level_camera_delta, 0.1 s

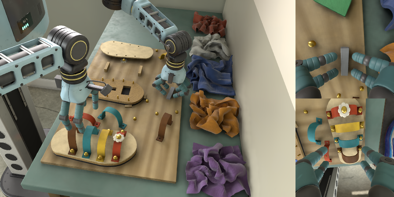R -158 526 481, 0 100 0, -25 0 -97, 72, tips 19 -44 131, 19 44 131, -19 45 131, -19 -45 131. L 111 654 714, 0 100 0, 94 0 -34, 25, tips 19 20 110, 19 -21 109, -19 -20 110, -19 20 109. Base. Camera 663, 3 69 72, 100 -4 0

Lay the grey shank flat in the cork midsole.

R500500500500500500480t500511500i500489500m500489500r500511500 L500505500500500500499t500500500i500500500m500501499r500500500 B500500500
